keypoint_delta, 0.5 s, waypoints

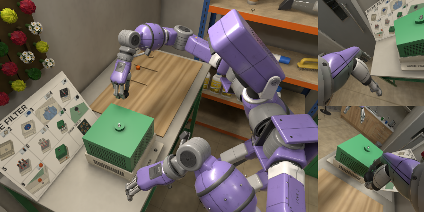R -125 679 731, 0 100 0, -37 0 -93, 32, tips 15 23 124, 24 69 125, 6 69 125, -10 43 56. L -3 680 314, 0 100 0, 99 0 12, 96, tips 15 12 123, 21 -106 124, 4 -106 125, -13 -107 122. Base. Camera 882, 3 72 70, 100 -4 0

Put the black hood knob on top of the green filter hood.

R499467375487499486511499509t501517496i499493499m501493498r500500500 L500500500500499500500499500 B500500500
